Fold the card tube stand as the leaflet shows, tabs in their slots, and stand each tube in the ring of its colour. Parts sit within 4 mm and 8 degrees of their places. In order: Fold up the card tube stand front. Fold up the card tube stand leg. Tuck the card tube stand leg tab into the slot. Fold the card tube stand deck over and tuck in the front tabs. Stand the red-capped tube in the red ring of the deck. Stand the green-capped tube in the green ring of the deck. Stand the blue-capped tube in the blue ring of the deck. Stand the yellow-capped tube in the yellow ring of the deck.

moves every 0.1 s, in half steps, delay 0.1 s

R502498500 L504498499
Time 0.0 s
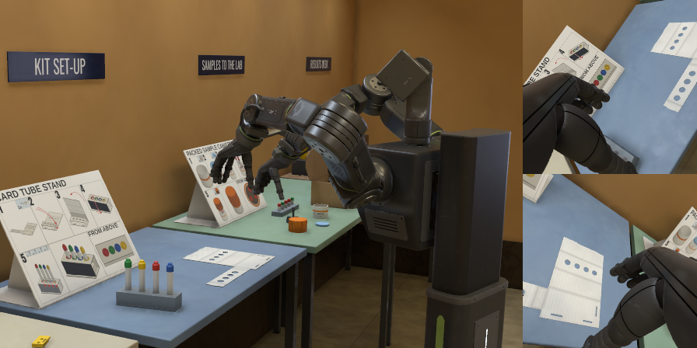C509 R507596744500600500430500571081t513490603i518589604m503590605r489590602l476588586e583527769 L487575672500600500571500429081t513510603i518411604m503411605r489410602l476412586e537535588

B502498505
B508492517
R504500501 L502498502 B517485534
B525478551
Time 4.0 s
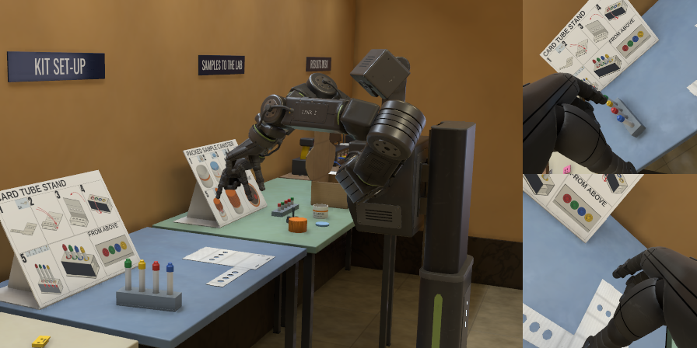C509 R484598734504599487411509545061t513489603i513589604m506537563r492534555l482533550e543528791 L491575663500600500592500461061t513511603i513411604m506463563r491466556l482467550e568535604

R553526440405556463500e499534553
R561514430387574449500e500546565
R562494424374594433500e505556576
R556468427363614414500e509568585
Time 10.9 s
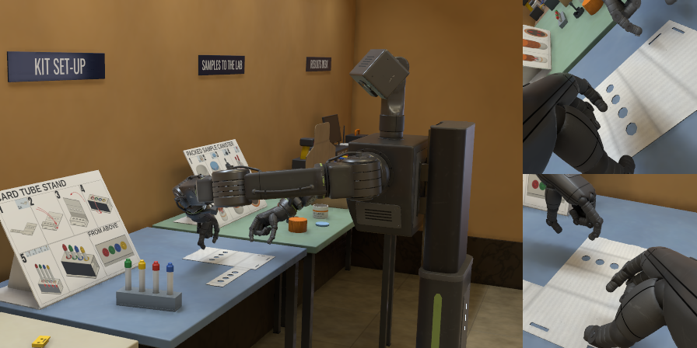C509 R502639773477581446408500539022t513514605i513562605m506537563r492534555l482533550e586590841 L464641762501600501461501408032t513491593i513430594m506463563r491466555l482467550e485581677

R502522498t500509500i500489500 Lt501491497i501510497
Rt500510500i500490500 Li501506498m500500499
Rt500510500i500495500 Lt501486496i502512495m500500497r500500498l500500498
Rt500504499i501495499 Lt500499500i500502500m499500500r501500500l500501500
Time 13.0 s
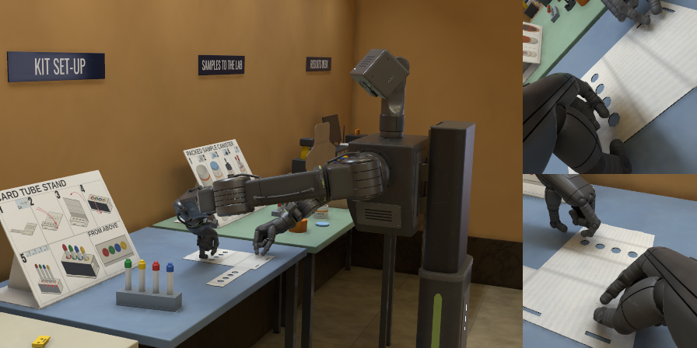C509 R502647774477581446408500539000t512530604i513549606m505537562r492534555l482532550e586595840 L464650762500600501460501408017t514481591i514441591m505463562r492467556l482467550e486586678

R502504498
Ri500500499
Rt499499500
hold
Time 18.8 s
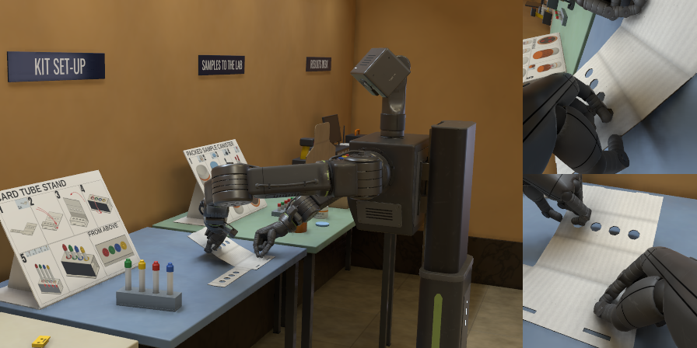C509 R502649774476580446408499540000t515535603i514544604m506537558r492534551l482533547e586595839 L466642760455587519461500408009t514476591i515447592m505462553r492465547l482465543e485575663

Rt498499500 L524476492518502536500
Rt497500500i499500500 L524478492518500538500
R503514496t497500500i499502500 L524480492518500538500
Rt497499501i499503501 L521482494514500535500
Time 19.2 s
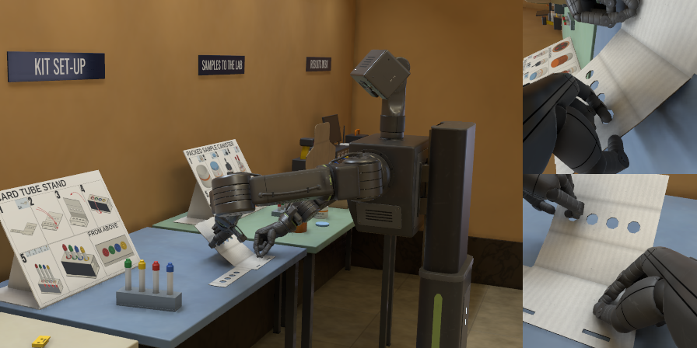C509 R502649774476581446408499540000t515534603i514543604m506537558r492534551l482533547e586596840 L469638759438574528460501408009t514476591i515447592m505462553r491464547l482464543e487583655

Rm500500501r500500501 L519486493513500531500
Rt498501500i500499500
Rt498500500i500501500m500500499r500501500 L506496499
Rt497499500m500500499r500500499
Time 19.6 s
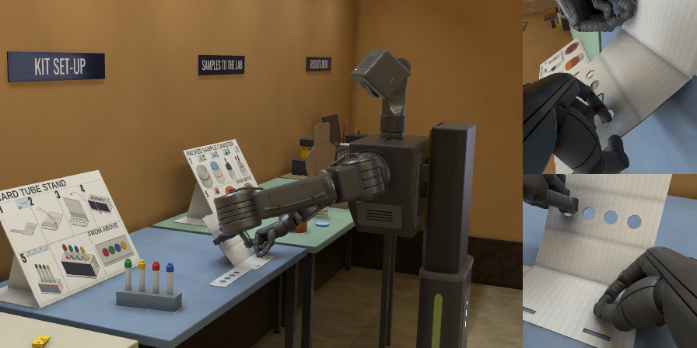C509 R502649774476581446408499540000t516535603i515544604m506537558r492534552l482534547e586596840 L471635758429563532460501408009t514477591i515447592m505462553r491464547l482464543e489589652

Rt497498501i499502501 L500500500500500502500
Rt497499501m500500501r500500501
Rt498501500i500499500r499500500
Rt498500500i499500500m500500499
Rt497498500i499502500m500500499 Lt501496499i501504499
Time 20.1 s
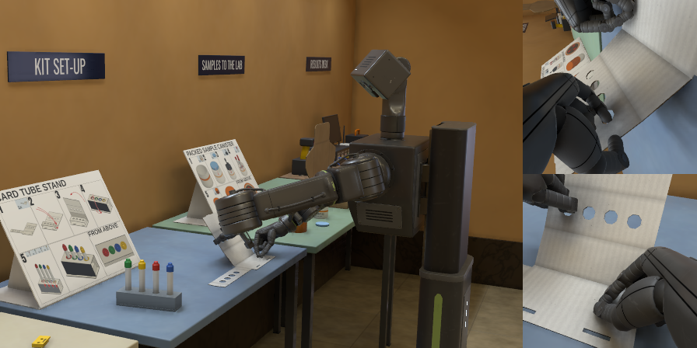C509 R502648774476581446408499540000t516535603i515544604m506537558r491534552l482534547e586596840 L471635758429563532460501409009t514477591i515447592m505462553r491464547l482464543e489590651

Ri499502501m499500500 Lt499500500i500501500
Rt497498501i499503501m500500501r500500501l500500501 Lt500501500i500499500
Rt498501500i500499500 Lt500502500i500498500
Rt498503499i500498499m500500499r500500499l500500499 Lt500505500i499493500m500501503r500500501l500501502
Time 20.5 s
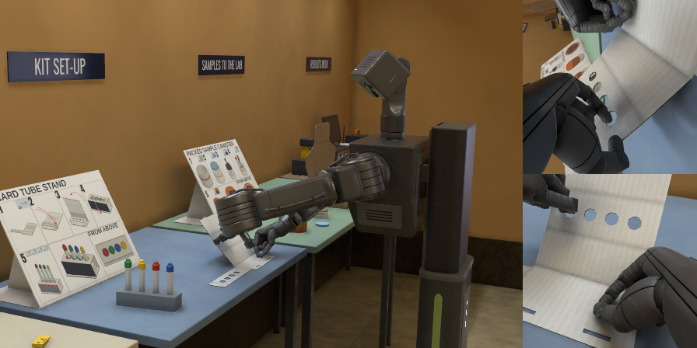C509 R502649774476580446408499540000t516534603i514544604m505537558r491534552l482534547e586596840 L471635758429563532460501408010t514477591i515447592m505462553r491464547l482464543e489590652

Rt498502500i500499500m500500498 Lt500505500i499492500m500500505r500501503l500501503
Rt498501500r500501498 Lm500500505r500502506l500501503
Lm500500505l501502504
Rt497500500i499500500 Lm500501504r500500502l501501503
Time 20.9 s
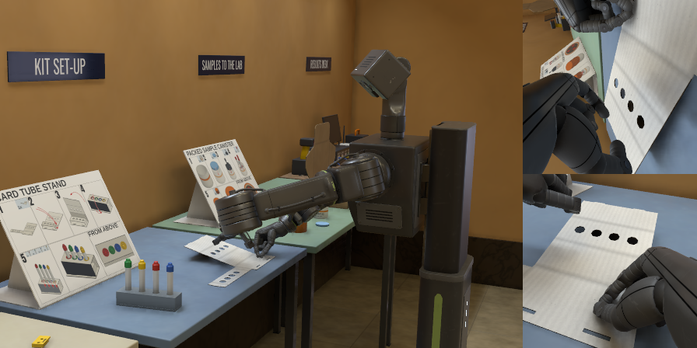C509 R502649774476580446408499540000t516535603i514544604m505537556r491535550l481534546e586596840 L471635758429563532460501408019t514482591i514439592m505463558r491466551l481466546e489590652

Rt497499500i499501501l501500500 Lm500501503r500500502l500500502
Ri499502501m500500501r500499501 L504494501m500500502l500500501
Rt497498501i499503501m500500502r500499502l501500501 L512486500r500500502l500500501
L514480502501494494500r500500502l501501502
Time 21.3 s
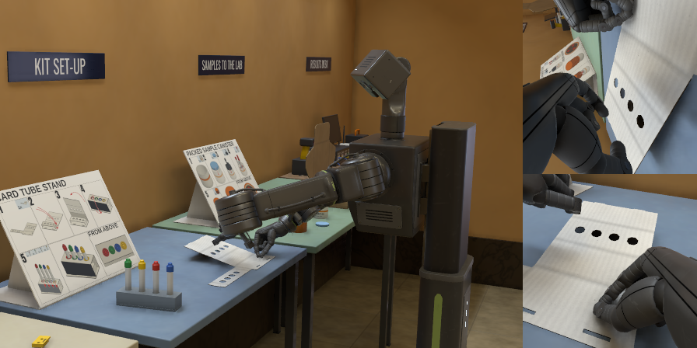C509 R502648774476580446408499540000t516534603i514543604m505537557r491535551l482534546e586596840 L471635758429563532460501408019t514483591i514439592m505464562r491466554l482467548e489589652

Rt497498501i499504501m500500502r500500502l500500502 L509482508503486484500l501500501
Rm500500502 L499488514503478474500t500501500i500499500
Rt497497501 L490492521504474468500
Rr500500501 L486494524504472466500t500502500i500498500
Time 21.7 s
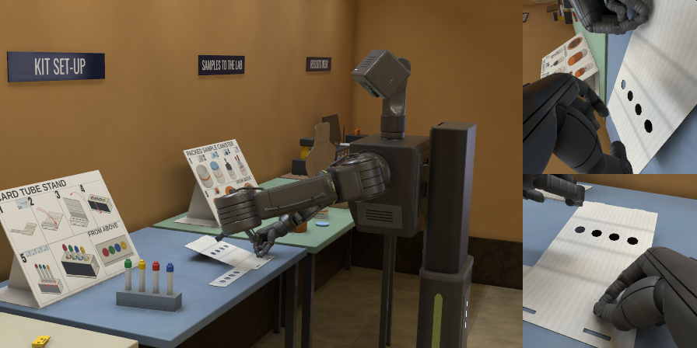C509 R502648774476580446408499540000t516535603i514544604m506537559r491534553l482533548e586596840 L473632760433569527468505405020t514483591i514438592m505463562r491466555l482467550e488589654

Rm500500501 L481496527504470466500
Rt497496501l501500501 L481496529504470466500
L479496529504470466500
L479496529504470466500t500502500i500499500
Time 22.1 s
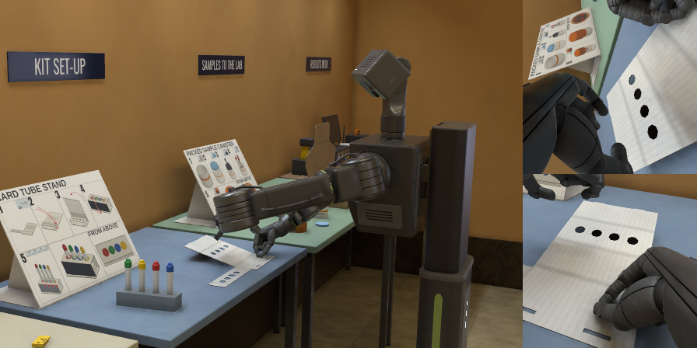C509 R502648774476580446408499540000t516535603i514544604m506537560r491534554l482533549e586596840 L470632764444581518486512402022t514485591i514436592m505463562r491466555l482467550e487590661

L479496527504470466500e495494540
Rt497498500i499502501 L479498527504470466500i499498499
Rt497499500m500500499l500500499 L479498527504470466500
Ri499501501r500500499 L481498529504470466500t499501500
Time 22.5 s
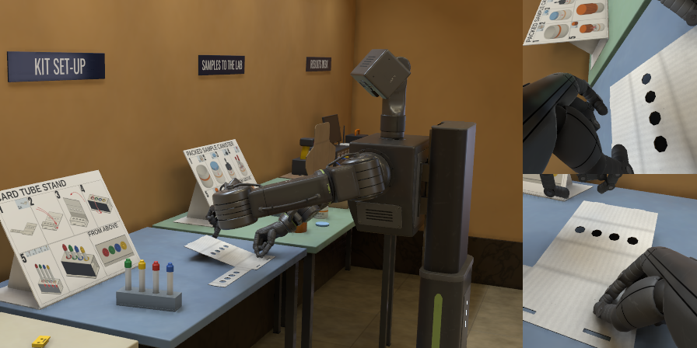C509 R502649774476580446408499540000t516534603i514544604m506537561r491534554l482533549e586596839 L467632769459590511506515401025t514486591i513435591m505463562r491466555l482467550e487589667

Rt498503500i500499500m500500498r500500498l500500498 L479496527504470466500i500499500
Rt498503499i500498499m500500497r500500498l500500498 L479496527504470466500t500502499i500499500
Ri500499500r500500498 L479496527504470466500
Rt497500500i500501500m500500498r500501498l500501498 L479498527504470466500t500502500i500498500
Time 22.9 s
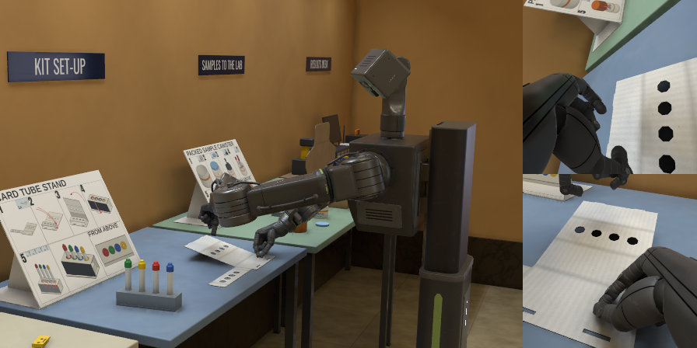C509 R502649774476580446408499540000t516534603i514544604m506537558r491534552l482533547e586596839 L464632773476597507526514405027t513488590i513434591m505463562r491466555l482467550e487589674

Rl500500499 L481500525504470466500i500499500
L481502525504472468500t499502500i499498500
Rt497502499i500499500 L484504523504472468500i500499500
Rt497504499i500496499m500500499r500500499l501500499 L483506525501470470500
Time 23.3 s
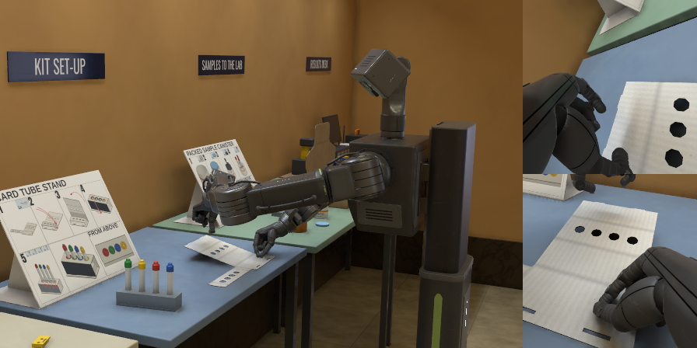C509 R502649774476580446408499540000t516535603i515544603m506537557r491535550l482534546e586596839 L461632778495600507544508411030t513490591i513432591m505463562r491466555l482467550e487590681

Rt497505498i500495498m500500498r500500498l501501499 L485508530497466473500
Rt497506498m500500498l500501498 L486510534492464478500
R502516498t498505499i501496499m500500498r500501498 L488514534487462479500
Rm500501498 L492516535487462481500
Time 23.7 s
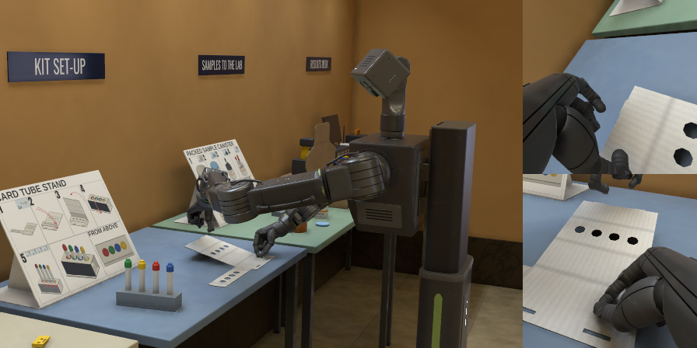C509 R502649774476580446408499540000t516535603i514544603m506537555r492535549l482534544e586596839 L459633783509599505561498421030t513490591i513432591m505463562r491466555l482467550e489589691

Rt498505498 L492518533487462481500
Rt497503499i500497500 L493516529489466484500
Rt496501499i499499500m500500501 L494514523490472486500
Rt496500500i499501500m500499502r500499501l501500501 L498510514494482491500
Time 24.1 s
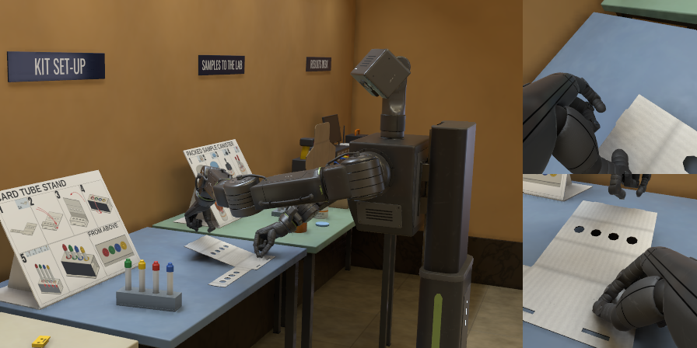C509 R502649774475580446408499540000t517535603i515543604m506538553r492536548l482535543e586596839 L458636788520598500576485436030t513490591i513432591m505463562r491466555l482467550e493588703

Rt496499500i499503501m500499503r500499502l501500502 L499504506497490495500
Ri499503501m500499503r500499503l501499502
R503514496t496500500i499501501l500499502 L500500500
Rt497502500i500499500
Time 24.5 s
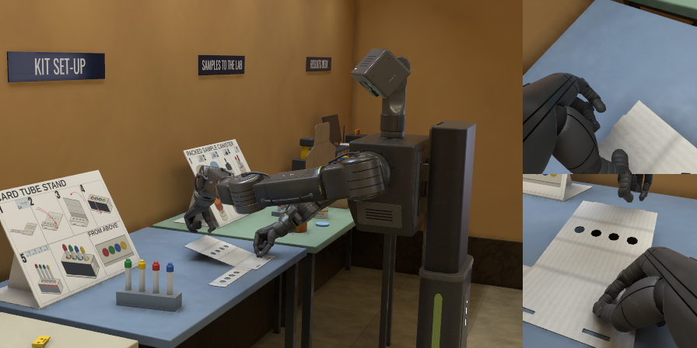C509 R502649774475580446408499540000t516535603i515543603m506537557r492535550l482534546e586596839 L457637790523597500579481442030t513490591i513432591m505463562r491466555l482467550e494588706

Rt497503499m500500499r500500499l500500499
Rt497502499l500501499
Rt496501500i499500500
Rt496500500i499501501
Rm500500501r500500501
Rt497500500l501500501
Rt497499500i499502500 L498500498
Ri499503501m500500501r500500501l500499501
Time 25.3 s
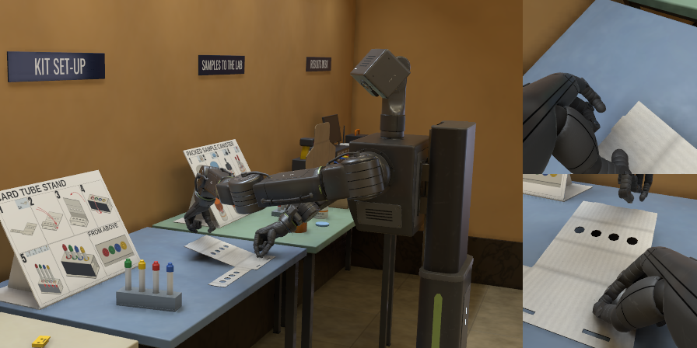C509 R502649774475580446408499540000t516534603i515543604m506537557r492535551l482534546e586596839 L457637790523597500579481442030t513490591i513432591m505463562r491466555l482467550e494588706

Rt497498501m500500502r500500501l500499501 L500500498
Rt497501500i500500501
Rt497504499i500497499m500500499r500500499 L500502498
Rt497503499i500498499m500500498r500500498l500501499 L501514496
Rt497501500i499500500m500500498 L501528494500498500500
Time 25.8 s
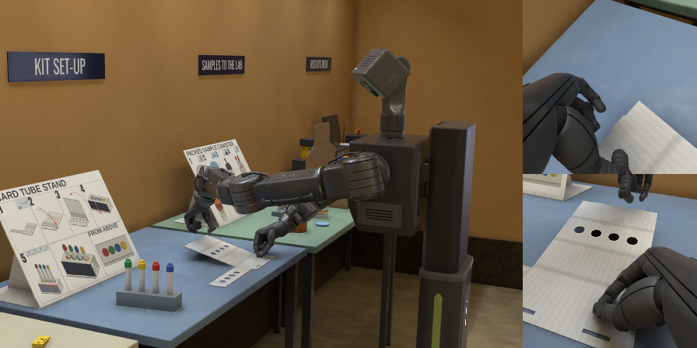C509 R502649774475580446408499540000t516535603i515543604m506537557r492535551l482534546e586596839 L457638790523597500579481442030t513490591i513432591m505463562r491466555l482467550e495588706

Rt497500500i499501501 L503542492
Rr500500501 L504552491500496502500e503518496
Rt497499500i499502501m500500501l501499501 L504552491
Rt497498500i499503501m500500502r500500502 L506546491
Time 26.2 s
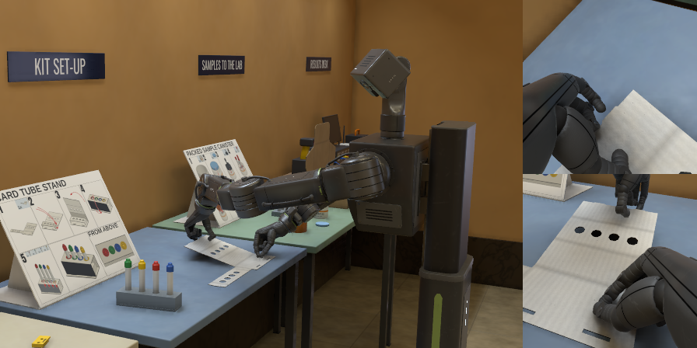C509 R502649774475580446408499540000t516534603i514543604m506537556r492535550l482534546e586596839 L458646788522597500580481443030t513490591i513432591m505463562r491466555l482467550e495591705

Ri499504501l500499501 L508530491500498500500
Rt497498501m500500502r500500502l500500501 L512514492
Rt497500501i499502501 L516504493
Rt497504499i500498499m500500499r500500499 L516500493
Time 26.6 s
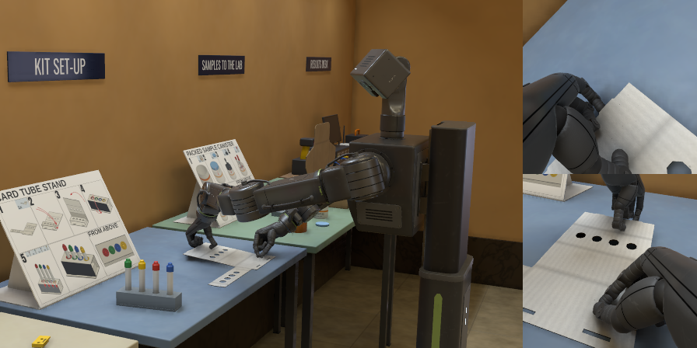C509 R502649774476580446408499540000t516534603i514543604m506537559r492535553l482533547e586596839 L460649787522597500581482444030t513490591i513432591m505463562r491466555l482467550e495593703

Rt497505498i500496499m500500497r500500498l500500498 L511500494
Rt497503499i500498500 L507500497500500502500
Rt497501499i500499500m500500498r500500498 L502502498504500513500
Rt497501500l500501499 L504504499510498524500
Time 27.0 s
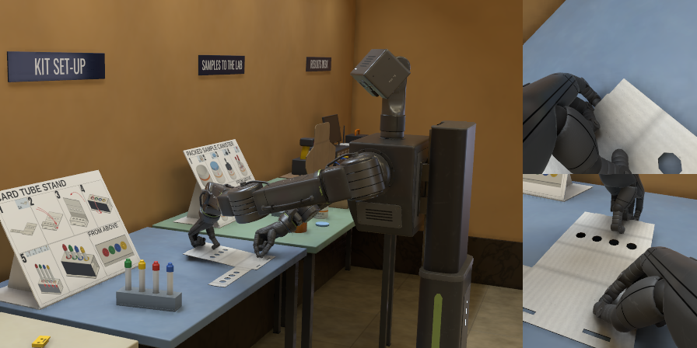C509 R502649774476580446408499540000t516534603i515543604m506537556r492535550l482533545e586596839 L461650787520598500581483444031t513490591i513431591m505463562r491466555l482467550e494594702

Rt497500500i499502501l500501500 L505504497514496533500
Rm500500501r500500501 L507504497516496537500
L507502497516496537500
Rl501500501 L507498497516498537500t501500500i500502500
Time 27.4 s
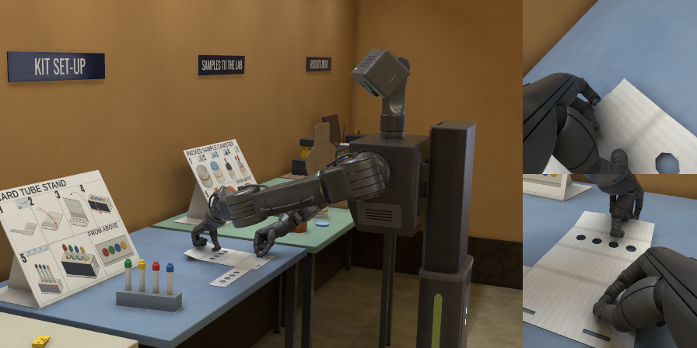C509 R502649774476580446408499540000t516534603i514543604m506537556r492535550l482534545e586596839 L461650787500600508583504445030t512489591i513430591m505463562r491466555l482467550e493596696

Rt497499500i499503501m500500502l501499501 L509496497517498540500
Rr500500501l500499501 L509494497517498540500t501501500
Rt497498501i499504501m500500502r500500502l500499501 L511494496517496542500e503522482
Rt497500501i499502501l500500501 L513492496517496542500
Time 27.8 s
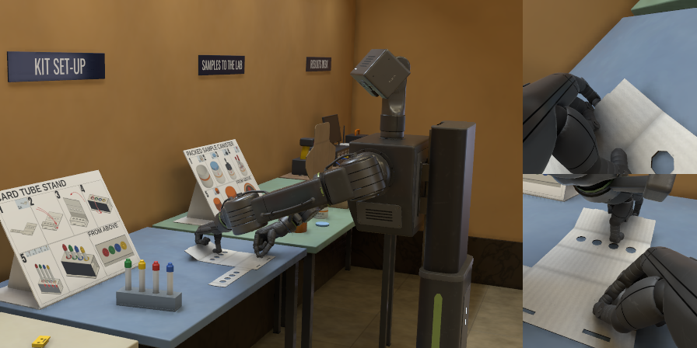C509 R502649774476580446408499540000t516534603i514543603m506537558r492535552l482533547e586596839 L461649787478596517581528448030t512489590i513430592m505463562r491466555l482467550e493600692

Rt497503499i500499500r499500500 L515490495517496542500t502502501i500503500
Rm500500498r499500498l500501499 L515488495516496537500
Rt497501499i499500500 L513492496512498526500i500503499
Rt497500500i499501501 Lt501502500i500503499
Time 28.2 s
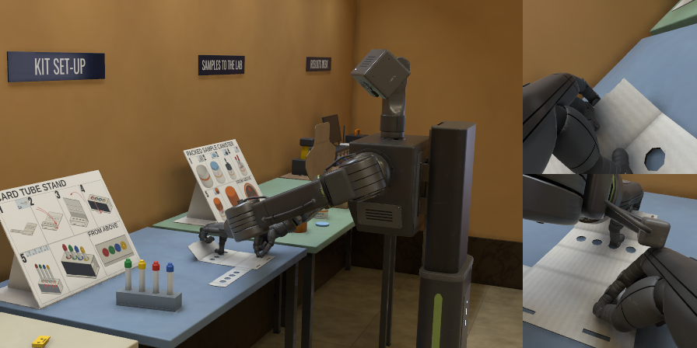C509 R502649774476580446408499540000t516534603i515543603m506537557r491535551l482534546e586596839 L463647786459588525574548452030t513490591i513431592m505463562r491466555l482467550e494603690

Li500502500
Rt497503500i500499500 Lt500496500i501505499m500500499r500500499l500500499
Rt497502500i500501500m500500499 Lt499491499i501509498m500500497r500500497l500500498
Rt497501500 Lt499491499i501510498
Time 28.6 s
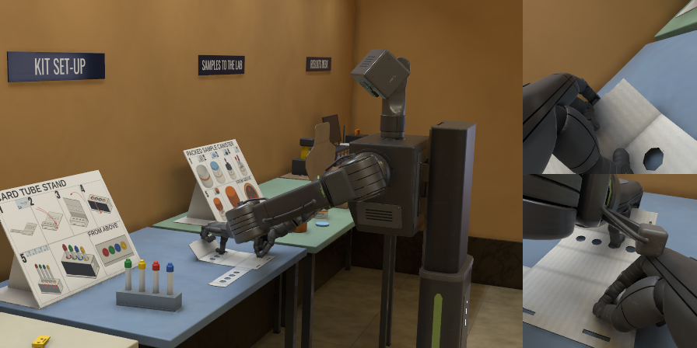C509 R502649774475580445408499540000t516535603i515543604m506537557r491535551l482534546e587596839 L463646786458587525573549453026t514486591i513433591m505463561r491466554l482467549e494604690

Rt497499500i499502501m500500501 L494500501498498500500t499503500i500499500m500500502r500500501l500500501
Rt496498500i499503501r500500501l501499501 L481494505496500491500i500496500m500500502
Rm500500502 L470488507490504486500t500507500i500495499m500500503
Rm500500502r500500502 L469480503485514481500i500497499m500500502r500500501
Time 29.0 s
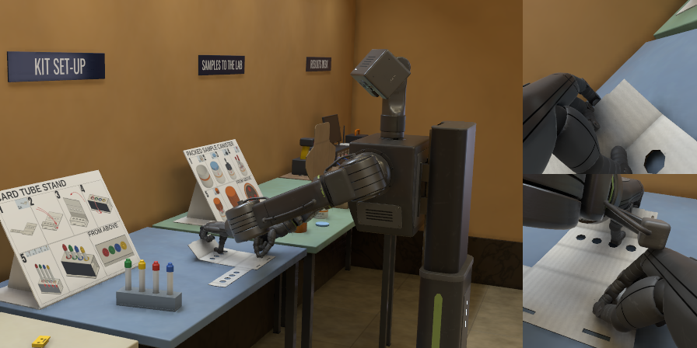C509 R502649774475580446408499540000t516534603i515543603m506537558r491534551l482533547e586596839 L461646787462589523575545451030t513489591i513431591m505463562r491466555l482467549e493602691

Rt497501500i499500500r500500501 L472476495482522478500t500503500m500500501
Rt497506498i500495499m500500499r500500499l500501499 L475474483482528478500t500502500i500499500e473440479
Rt498508497i501493498m500500497r500500498l500500498 L479474480481532480500t501504504i500497505
Rr500500498l500500498 L482478478484534489500
